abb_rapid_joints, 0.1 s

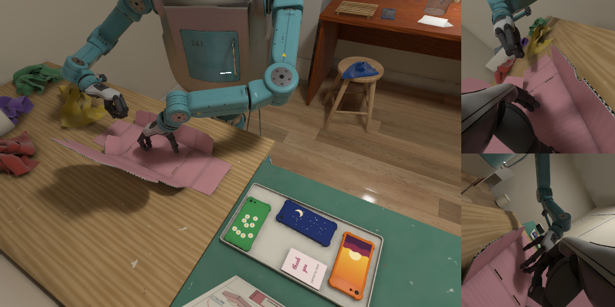R joints -6 53 9 120 102 -58 -72, 401 -256 88, 35 31 -88, 18 90 39, 0, tips 17 39 106, 19 51 108, 6 44 68. L joints 72 8 -81 81 77 -54 -25, 453 -106 28, 2 -2 -100, 1 100 -2, 84, tips 15 2 124, 21 -95 126, 4 -99 126. Torso joints 270. Base. Camera 979 289 664, -63 -19 -75, -22 97 -6
T_ROB_R: MoveAbsJ [-5.5,53.5,8.7,120.2,102.2,-57.8,-72.1], vmax, fine, tool0;
T_ROB_R: g_MoveTo 0.0;
T_ROB_R: Set_thumb [17.4,39.4,105.8];
T_ROB_R: Set_index [19.2,51.1,107.6];
T_ROB_R: Set_middle [6.5,43.5,68.1];
T_ROB_L: MoveAbsJ [71.9,8.1,-81.1,80.8,76.7,-54.5,-24.9], vmax, fine, tool0;
T_ROB_L: g_MoveTo 83.9;
T_ROB_L: Set_thumb [15.0,1.7,124.3];
T_ROB_L: Set_index [21.2,-95.0,125.6];
T_ROB_L: Set_middle [3.7,-99.3,126.0];
Set_torso [270.1];
Set_base [0.0,0.0,0.0];

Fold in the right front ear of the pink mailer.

T_ROB_R: MoveAbsJ [-20.8,51.6,21.8,126.0,102.3,-58.0,-76.2], vmax, fine, tool0;
T_ROB_R: g_MoveTo 0.2;
T_ROB_R: Set_thumb [17.6,40.9,105.0];
T_ROB_R: Set_index [20.0,49.3,107.1];
T_ROB_R: Set_middle [6.4,43.6,68.1];
T_ROB_L: MoveAbsJ [72.0,12.0,-84.4,90.2,70.7,-51.7,-22.9], vmax, fine, tool0;
T_ROB_L: g_MoveTo 82.1;
T_ROB_L: Set_thumb [15.2,2.5,124.3];
T_ROB_L: Set_index [21.1,-94.7,125.6];
T_ROB_L: Set_middle [4.3,-95.4,125.5];
Set_base [-0.1,0.1,0.0];
